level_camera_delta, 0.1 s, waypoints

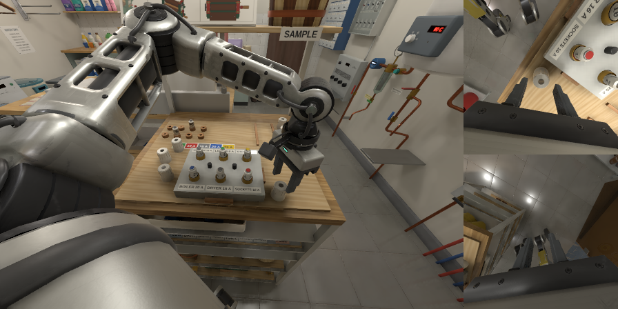R 441 254 36, 0 100 0, 62 0 -78, 32. L 134 312 259, 0 100 0, -33 0 94, 52. Base. Head 38 41. Camera 399, 0 66 75, 100 0 0

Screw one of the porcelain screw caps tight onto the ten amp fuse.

R500500501499500500501 L499502501500500499500 B500500500 E499500
